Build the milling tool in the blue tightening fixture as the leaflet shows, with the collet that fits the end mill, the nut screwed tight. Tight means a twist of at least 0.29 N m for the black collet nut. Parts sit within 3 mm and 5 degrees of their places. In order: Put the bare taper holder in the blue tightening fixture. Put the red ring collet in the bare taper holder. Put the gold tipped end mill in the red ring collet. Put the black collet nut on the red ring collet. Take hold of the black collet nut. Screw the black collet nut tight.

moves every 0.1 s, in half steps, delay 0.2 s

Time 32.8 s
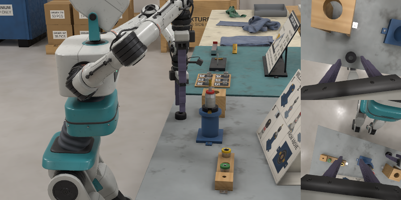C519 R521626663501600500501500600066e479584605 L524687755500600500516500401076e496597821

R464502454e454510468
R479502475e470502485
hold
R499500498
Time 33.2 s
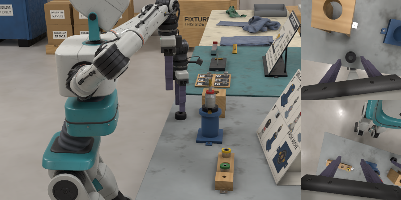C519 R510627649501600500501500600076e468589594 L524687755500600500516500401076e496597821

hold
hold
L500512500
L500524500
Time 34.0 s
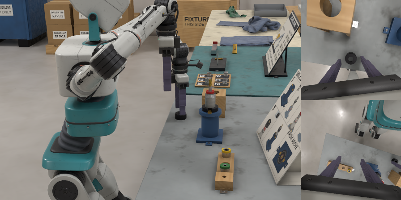C519 R509627648500600500501500600076e467589593 L524691755500600500516500401076e497599820

hold
L500502500
hold
hold
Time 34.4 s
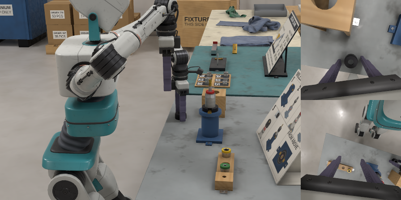C519 R509627648500600500501500600076e467589593 L524697755500600500516500401076e499602820

L500500500500500500460
L500500500500500500460
L500500500500500500460
L500500500500500500460
L500500500500500500460
L500500500500500500490
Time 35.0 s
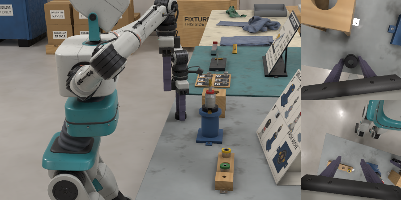C519 R509627648500600500501500600076e467589593 L525697755500600500516500401049e499602820

L500492500500496500490
L500478500500490500490e494482501
L501456497499482498500
L501436495500474500500
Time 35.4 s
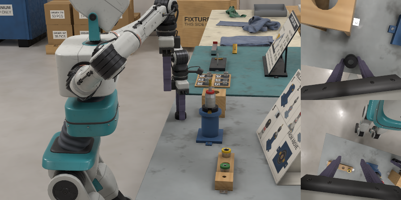C519 R509627648500600500501500600076e467589593 L525697756500600500517500401049e499601820

L506426487500468500500
L514428471500466500500
L518432460501466502500
L523434455501466502500
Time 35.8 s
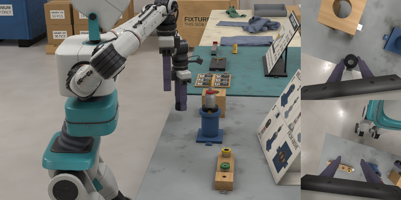C519 R509627648500600500501500600076e467589593 L525684754500600500535500406049e496595820

L523436455500466500500
L523436455499464498500e501462453
L520436454499464498500
L522434453500466500500
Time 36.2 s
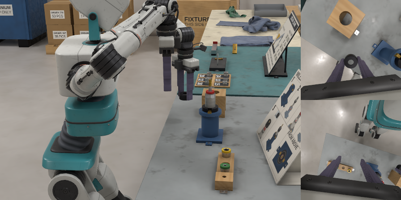C519 R509627648500600499501501600076e467589593 L530670745500600500558500419049e498588811

L523434455500466500500
L523436455500466500500
L522436453500466500500
L522436453500466500500
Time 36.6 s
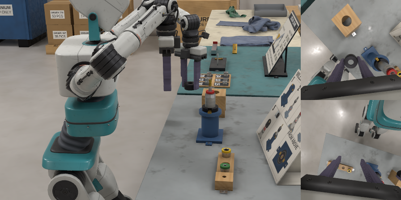C519 R509627648500600499501501600076e467589593 L535656735499600500578500437049e498581800

L523438452499466498500
L523444452501466497500
L526454448501466497500
L527464443500466500500
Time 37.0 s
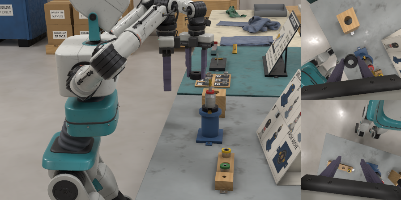C519 R509627648500600499501501600076e467589593 L540642725499600500592501460049e498576787

L530476439500466500500
L532488436499466498500
L529496442499470498500
L523500455499478498500
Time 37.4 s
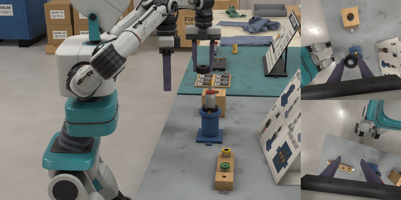C519 R509627648500600499501501600076e467589593 L546633713499600500599501485049e499576770

L514502471499488498500
hold
hold
hold
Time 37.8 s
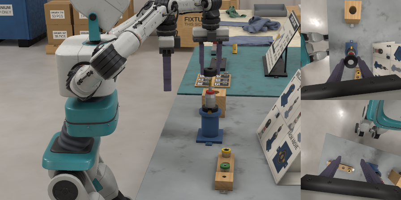C519 R509627648500600499501501600076e467589593 L551633703500600500600500502049e500582755

hold
L503510501
L503524501
L501540502
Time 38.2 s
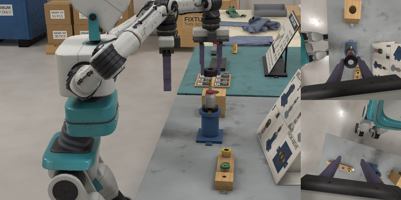C519 R509627648500600500501500600076e467589593 L551633702500600500600500502049e500582755

L501552502
L500556500
L500554500
L500542500
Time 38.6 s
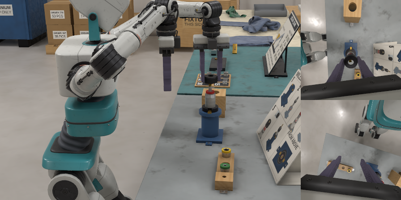C519 R509627648500600500501500600076e467589593 L551642703500600500600500502049e502583759

L500528500
L500518500
L500512500500506500500
L500508500500544500500
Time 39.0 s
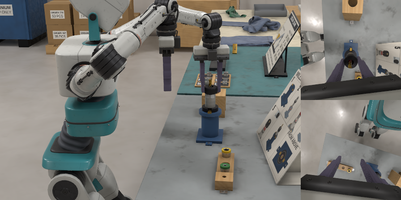C519 R509627648500600500501500600076e467589593 L551651703500600500600500502049e504585761

L503502501500588500500
L503502501500606500500
L503502501500610500500e506510503
L503502501500610500500
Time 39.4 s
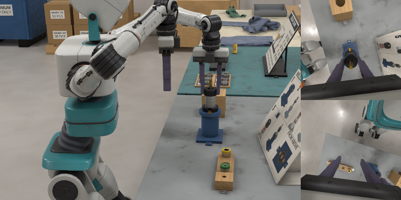C519 R509627648500600500501500600076e467589593 L551653703500600500595500469049e505587762

L503502501500610500500
L503502501500610500500
L503502501500610500500
L503502501500610500500
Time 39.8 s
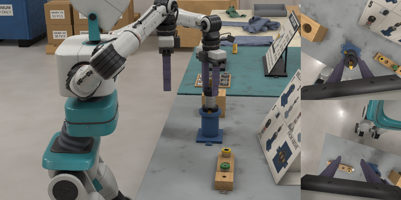C519 R509627648500600500501500600076e467589593 L551653703500600500542500409049e507589763

L503502501500610500500
L503502501500610500500
L503502501500610500500
L503502501500610500500
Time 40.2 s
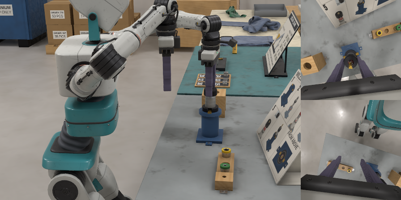C519 R509627648500600500501500600076e467589593 L551653703500600500461500408049e508592764

L503502501500608500500
L503502501500608500500e503506501
L503502501500610500500
L503502501500610500500
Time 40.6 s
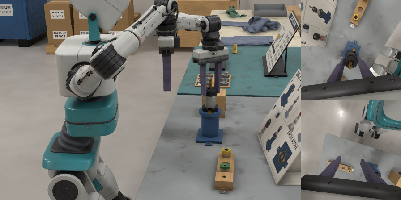C519 R509627648500600500501500600076e467589593 L551653703500600500406500466049e510595764

L503502501500610500500
L503502501500610500500
L503502501500610500500
L503502501501610502500
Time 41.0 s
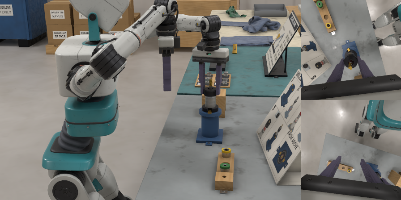C519 R509627648500600500501500600076e467589593 L551653703500600500411500546049e510597765

L503502501501610502500
L503502501500608500500
L503502501500608500500
L503502501500610500500
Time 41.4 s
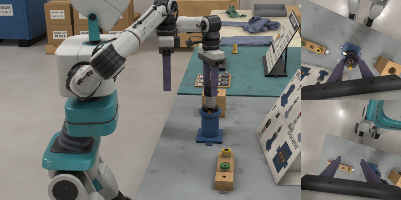C519 R509627648500600500501500600076e467589593 L551653703500600500474500597049e511599765

L503502501500602500500
L503502501500564500500
hold
L503502501500504500500
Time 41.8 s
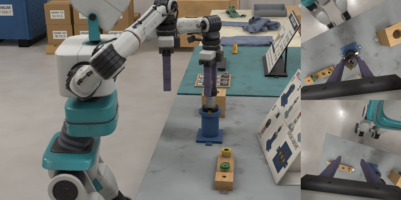C519 R509627648500600500501500600076e467589593 L551653703500600500551500586049e512601765

hold
hold
L503504501500500500510
L503504501500498500508
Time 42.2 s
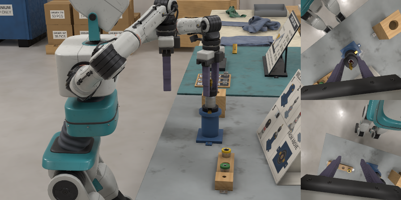C519 R509627648500600500501500600076e467589593 L551653703500600500560500580049e512601765

hold
L502502499500500500500
L500500500500492500500
L499498498500454500500e497488499
L500500500500412500500
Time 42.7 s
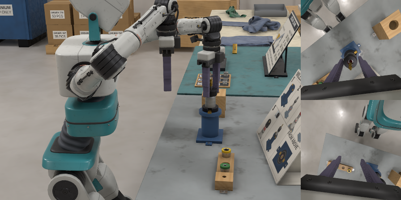C519 R509627648500600500501500600076e467589593 L552654703500600500560500580059e512602765

L500498500500394500500
L500500500500390500500
L500500500500388500500
L500500500500390500500
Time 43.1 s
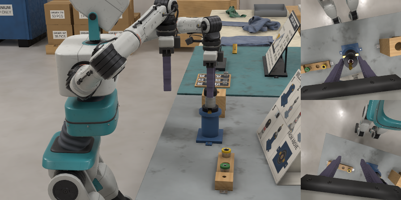C519 R509627648500600500501500600076e467589593 L552653703500600500509500600057e511600765

L500498500500390500500
L500500500500390500500
L500500500500390500500
L500500500500390500500
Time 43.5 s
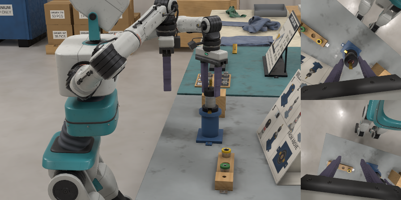C519 R509627648500600500501500600076e467589593 L552653703500600500432500573057e511598765

L500500500500388500500
L500500500500388500500e493484500
L500498500500390500500
L500498500500390500500
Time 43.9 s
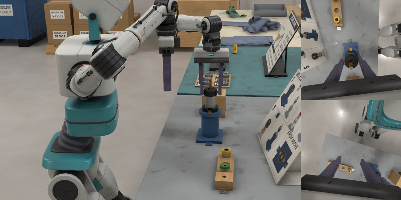C519 R509627648500600500501500600076e467589593 L552653703500600500400500498057e510596764

L500500500500390500500
L500500500500390500500
L500500500500390500500
L500500500502390499500
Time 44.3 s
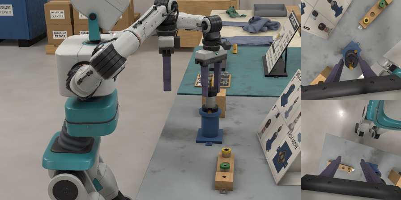C519 R509627648500600500501500600076e467589593 L552653703500600500434500425057e509594764

L500500500502390499500
L499500498500390500500
L500500500500390500500e488482495
L500498500500390500500
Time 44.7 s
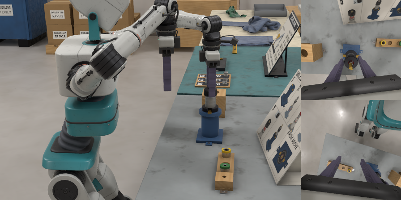C519 R509627648500600500501500600076e467589593 L552653703500600500512500401057e508591763

L500498500500390500500
L498500501500390500500
L500500500500388500500
L500500500500396500500
